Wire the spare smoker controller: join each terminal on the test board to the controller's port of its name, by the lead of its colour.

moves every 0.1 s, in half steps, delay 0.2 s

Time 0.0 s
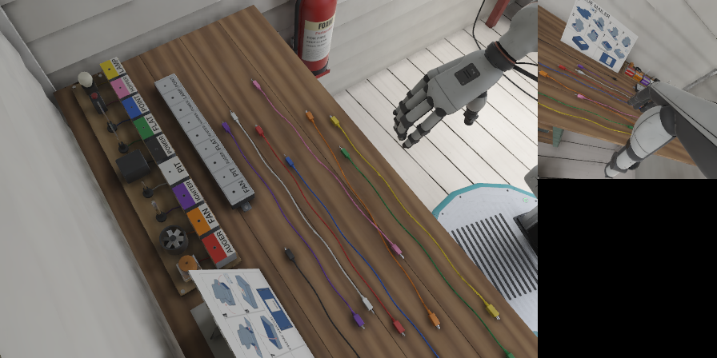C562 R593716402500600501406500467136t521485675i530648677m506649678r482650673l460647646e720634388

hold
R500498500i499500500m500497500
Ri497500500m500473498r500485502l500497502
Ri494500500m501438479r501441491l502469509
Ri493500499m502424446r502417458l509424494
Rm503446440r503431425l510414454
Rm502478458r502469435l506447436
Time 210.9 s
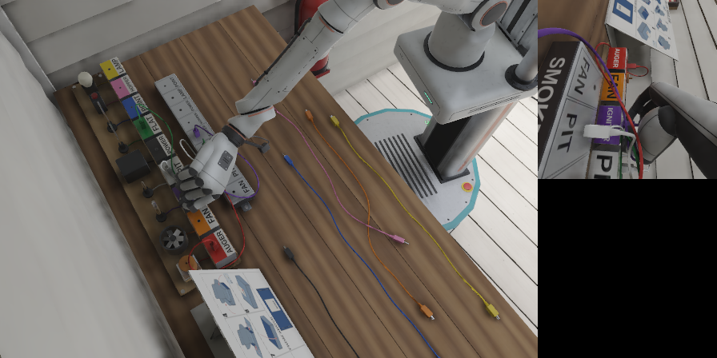C562 R438758380418555484503476403000t518553651i526581658m509564589r486561579l469560572e555657455

R501534506496500507500
R503534502506500506500
R503534499514500504500
R502532501511500497500
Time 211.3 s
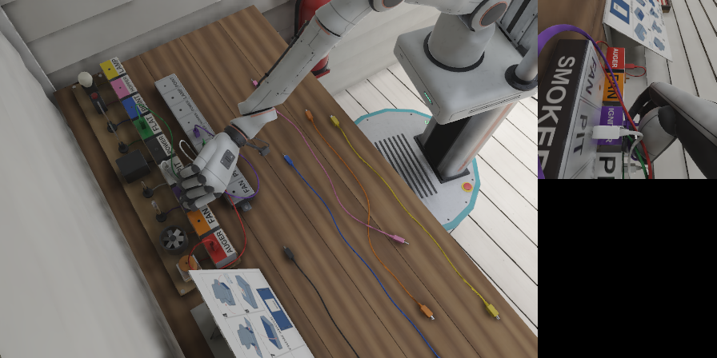C562 R438758380415550482505473404000t518553652i526581658m509564589r486561579l469560572e555659454

R499532502505500491500
hold
hold
R501522503
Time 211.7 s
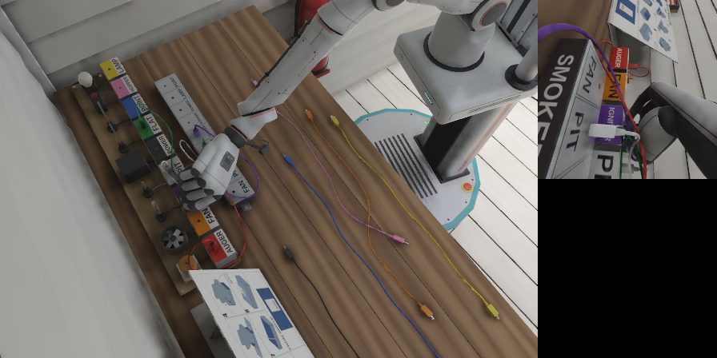C562 R438758380416552485504478403000t518553652i526581658m509564589r486561579l469560572e555658454

R502510504
R503500502
R503492502498500499500
R503492502
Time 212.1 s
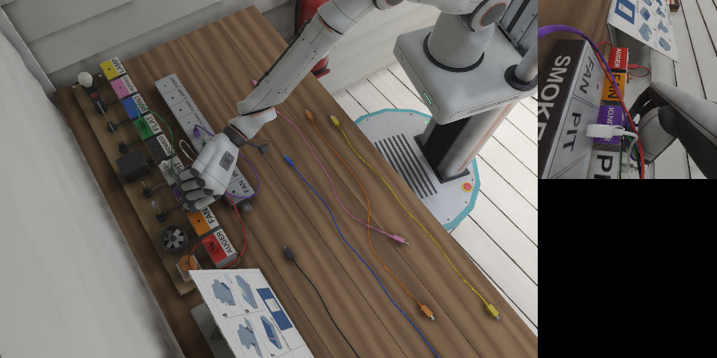C562 R438758380417553485504478402000t519552653i526580658m509564589r486561579l469560572e556656454

hold
R503494502
hold
hold
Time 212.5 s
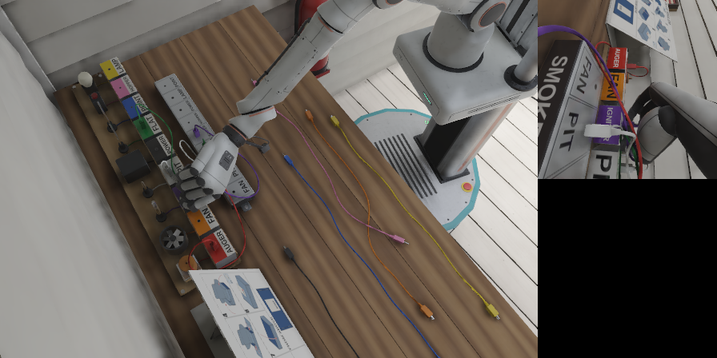C562 R438757380417553485504478403000t520552653i526580658m509564589r486561579l469560572e556656455

R503498502
R503502502
R503504502
R502508501
hold
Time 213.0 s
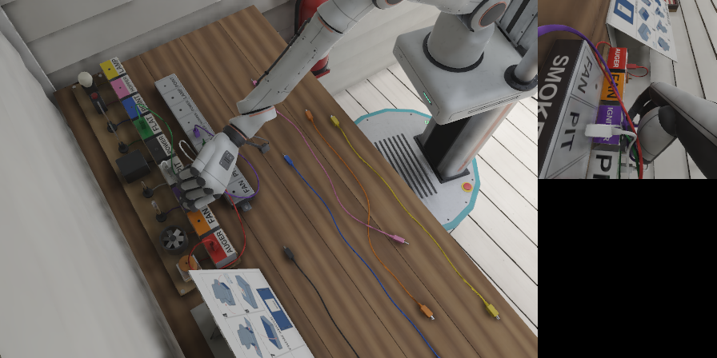C562 R438757380416553484504478403000t520552653i526580658m509564589r486561579l469560572e556656455

hold
Rt507523489i505476484m500500502r500499501l501499502
R503506502t506512495i503488491m500499507r500498506l502497504
R503504502t505498500i500502497m500499508r500497511l502496507
R503502502t505493502i499507499m500498512r500497511l501498510
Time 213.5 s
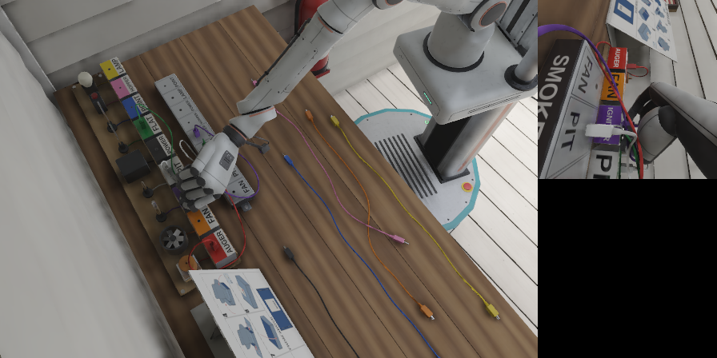C562 R438757380416553484504478403000t520552653i526580658m509563591r486560581l469558573e556656455

R503498502t504492502i498508499m499499511l500499508
R505494503t504493502i499507500m499498506r500499504l500501504
R511494505t503494501i499502500m499501505r500500502l500500502
R521488508500502500500t503496501i500499500m500501503
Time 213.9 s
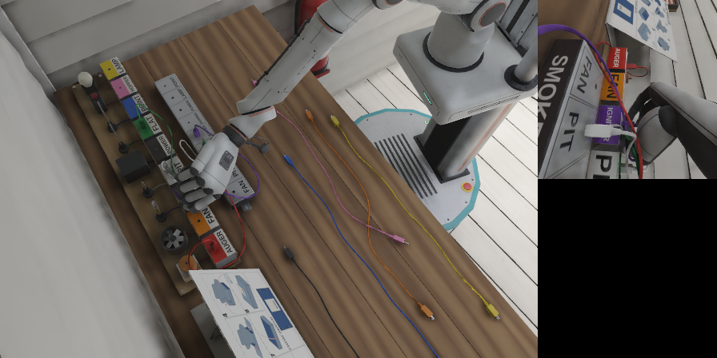C562 R438757380417553485504478403007t523546654i525589656m509561604r486557592l469556583e556656455

R537468516500504500500m500501502r500500501
R547446527501506498500i500498500m500501500
R543440548500516496500t500500501m500500499
R536450571500524496500t500500501
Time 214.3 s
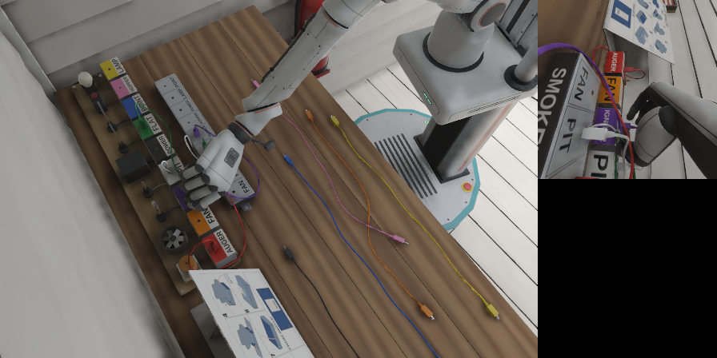C562 R445751383416553487502478402010t526544655i525589656m509562606r486557594l469555584e562647456

R533468584502526497500t499499501
R536482590503526495500
R538492591503526495500t498501499
R536496590503528495500
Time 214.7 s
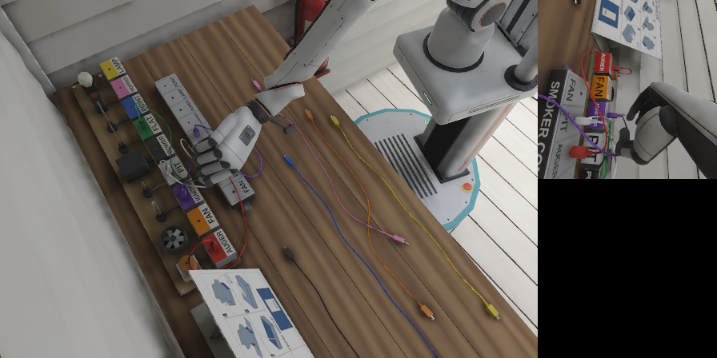C562 R453743400417556502483478404010t526544656i525588657m509561605r486557594l469555584e572634462

R536498590503528495500
R536498590503526495500
R535498592503528495500
R534498589503528495500
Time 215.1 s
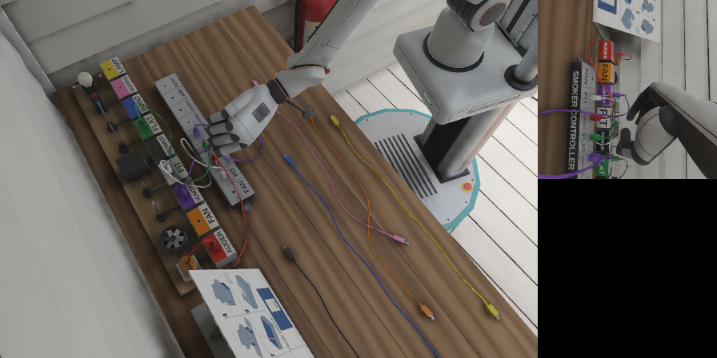C562 R461743418421559516466480408009t524545655i525588657m509561605r486557594l469555584e580626467

R536498590503528495500
R538498591503528495500
R538500591503528495500
R534504589503526495500
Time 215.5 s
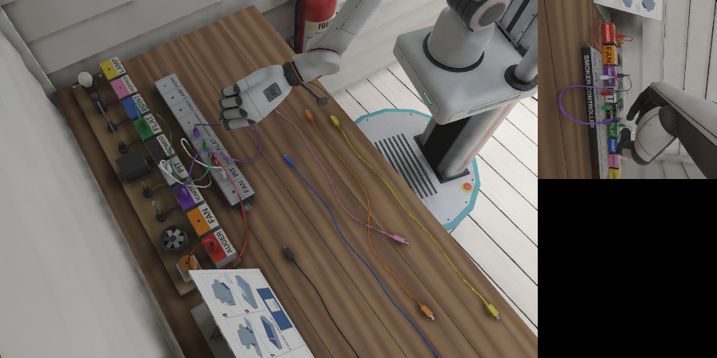C562 R469743439428562532448482416009t524545655i525588657m509561605r486557594l469555584e587621472

R534514589505526496500
R534524586505528496500
R531536580503528495500
R526548572503526495500
